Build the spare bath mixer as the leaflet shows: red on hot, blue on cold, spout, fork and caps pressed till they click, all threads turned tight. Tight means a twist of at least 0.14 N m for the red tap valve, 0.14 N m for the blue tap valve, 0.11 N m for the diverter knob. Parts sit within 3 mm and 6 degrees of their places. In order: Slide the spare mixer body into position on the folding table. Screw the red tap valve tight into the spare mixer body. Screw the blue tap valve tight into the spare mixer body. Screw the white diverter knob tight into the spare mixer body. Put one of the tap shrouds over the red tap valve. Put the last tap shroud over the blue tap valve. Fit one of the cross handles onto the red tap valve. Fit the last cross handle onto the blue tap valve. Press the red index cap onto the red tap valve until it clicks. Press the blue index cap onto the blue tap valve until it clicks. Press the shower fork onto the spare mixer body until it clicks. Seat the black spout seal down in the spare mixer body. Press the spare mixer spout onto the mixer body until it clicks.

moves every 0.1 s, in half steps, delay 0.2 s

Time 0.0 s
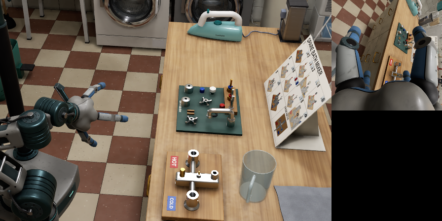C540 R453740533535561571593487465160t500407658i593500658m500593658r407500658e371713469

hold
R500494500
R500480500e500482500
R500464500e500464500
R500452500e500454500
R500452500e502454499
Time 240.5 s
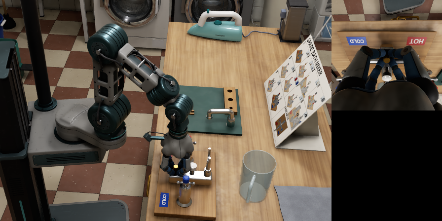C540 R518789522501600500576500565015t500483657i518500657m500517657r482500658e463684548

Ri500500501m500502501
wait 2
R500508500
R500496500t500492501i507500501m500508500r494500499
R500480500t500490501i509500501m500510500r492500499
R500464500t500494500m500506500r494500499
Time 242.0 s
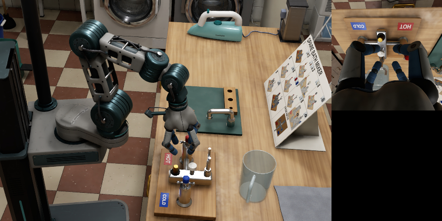C540 R525764532521597492575489565052t500464657i535500657m500535657r464500657e443688560

R570488592502496467500
R572498595506496475500
R574500595511496484500
R574500595513496491500
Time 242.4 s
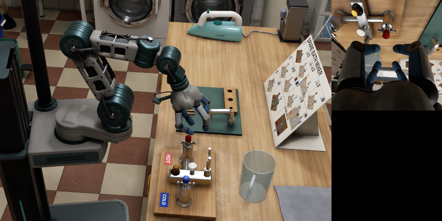C540 R537759549543590491570473566052t500464657i535500657m500535657r464500657e439690563

R578500596512496502500
R578502595511496512500
R577504592507498525500
R573510589505498533500
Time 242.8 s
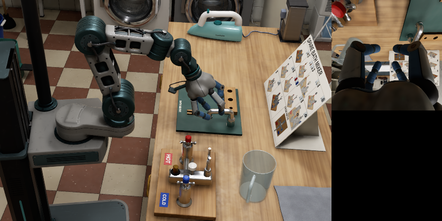C540 R555759572547588500567464565052t500464657i535500657m500535657r464500657e457685567

R567524583503498539500
R560540570499498539500
R550556555496500534500
R537566543496500526500
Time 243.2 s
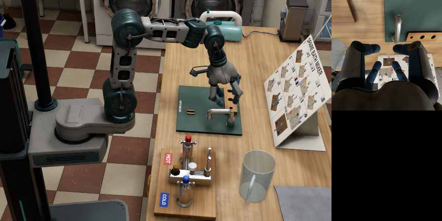C540 R568763591523597502573481565052t500464657i535500657m500535657r464500657e487687577

R520560525500500515500
R510546509500500506500
R503524503
hold
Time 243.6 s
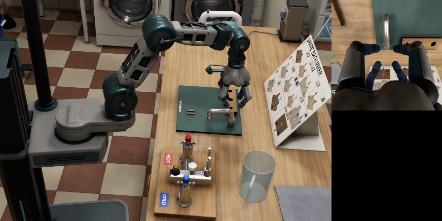C540 R574775598506600500575496566052t500464657i535500657m500535657r464500657e502695583

hold
hold
hold
R499512498
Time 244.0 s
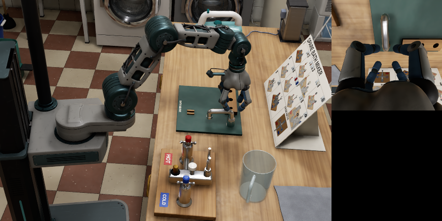C540 R575777599506600500575496566052t500464657i535500657m500535657r464500657e503695583

R497526497
R498536499
R500542500
R500548500
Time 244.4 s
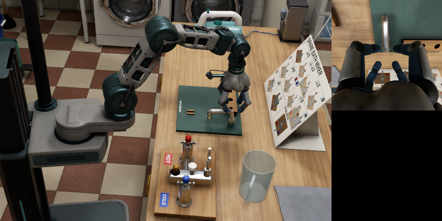C540 R574781598506600500575496566052t500464657i535500657m500535657r464500657e503695583

R500550500
R500548500
R500542500t500504500i496500500m500496500r505500500
R498534499
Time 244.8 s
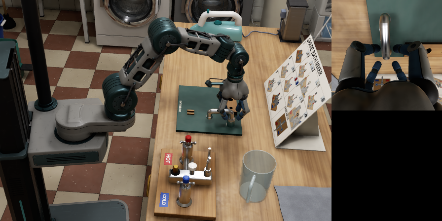C540 R574791598505600500575496566052t500464657i535500657m500535657r464500657e507698584

R498524499t500504500i496500500m500496500
R500512500i497500499m500497499r503500499
Rt500507497i488500496m500489496r511500496
Rt500503499i496500499m500496499r505500499
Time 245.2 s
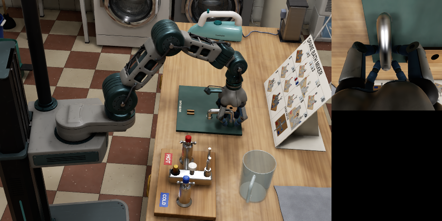C540 R574798598506600500575496566044t500468657i532500657m500532657r469500657e508699584

R500500500t500507497i489500496m500489496r511500496
Rt500501502i500500502m500501502r495500502
Rm500504502
Rt500500502i506500502m500506502
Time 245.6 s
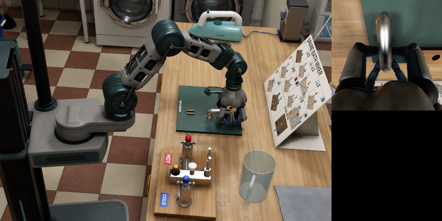C540 R575798598506600500575496566031t500474655i524500655m500524655r476500655e508699584

Rt500503500i505500501
Rt500505500m500503501
hold
Rt500501500i498500500m500499500r502500500
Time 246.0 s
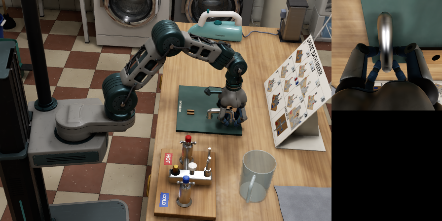C540 R574798598506600500575496566035t500475657i529500657m500529657r470500657e508699584

Rt500506496i487500495m500488495r512500495
Rt500513493i478500490m500478490r522500490
Rt500516492i476500488m500475488r524500488
Ri480500490m500479490r519500491
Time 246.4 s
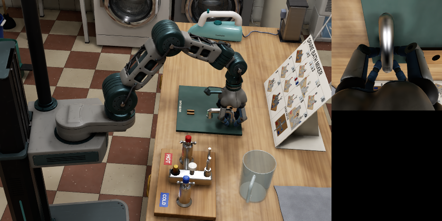C540 R574798598506600500575496566028t500478656i523500655m500525656r476500655e508699584

Rt500514493i481500490
Rm500479489
Rr519500490
hold
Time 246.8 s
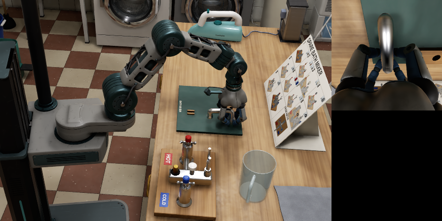C540 R574798598506600500575496566026t500479656i522500655m500524655r477500655e508699584

hold
R500476500
R498450499
R495420494499500496500
R489402486498500491500
R474392469496500480500
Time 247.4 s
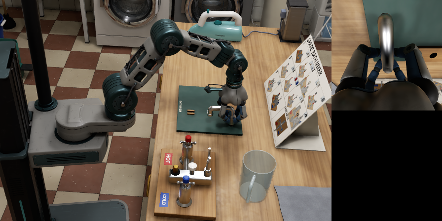C540 R574791598506600500575495566026t500479656i522500655m500524655r477500655e504696583

R457394449493500469500
R440408430491500460500
R431428417492500458500
R424450406494502463500
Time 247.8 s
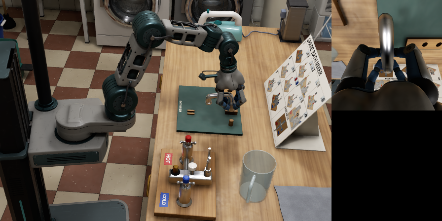C540 R568769590525597497573484566026t500480656i522500655m500524655r477500655e480685576

R419466401498502470500
R417484396501500484500
R417494394503500497500
R419498394504500507500
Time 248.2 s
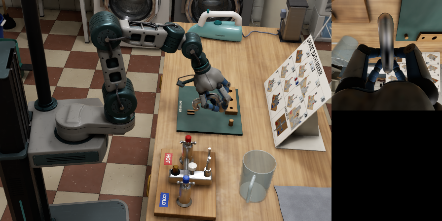C540 R553759570549587495567466566026t500479656i522500655m500524655r477500655e449687565

R421498395504500516500
R423500395504500528500
R426502398505500539500
R434514407505500545500
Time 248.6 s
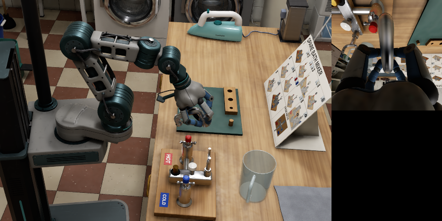C540 R536759547544590497569469566026t500479656i522500655m500524655r477500655e437690560

R441530418505500547500
R454552432504500543500
R464566447504500537500
R476564468501502525500
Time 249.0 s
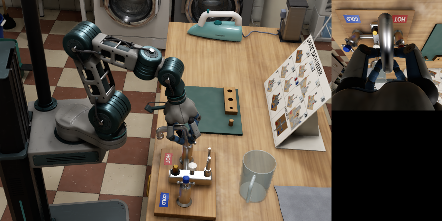C540 R522764528515599499575489565026t500480656i522500655m500524655r477500655e449686554

R489550486500502513500
R497528497
R500510500499500502500
R500500500
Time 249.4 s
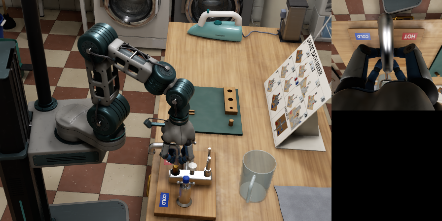C540 R518776522500600501576499565026t500480656i522500655m500524655r477500655e457684549

hold
hold
R500500500r518500491
R498504499
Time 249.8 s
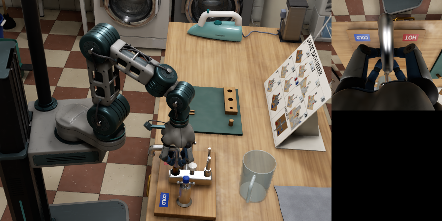C540 R518777522500600501576500565026t500480656i522500655m500524655r477500655e457684549

R496510499500498500500
R497510497
R498510499
R500510500
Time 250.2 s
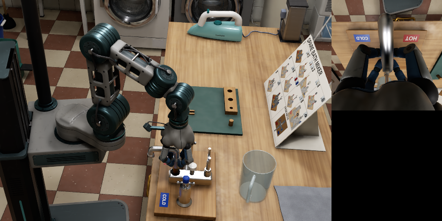C540 R517779522500600500576500565026t500480656i522500655m500524655r477500655e457684549

R500512500
R500510500
hold
hold
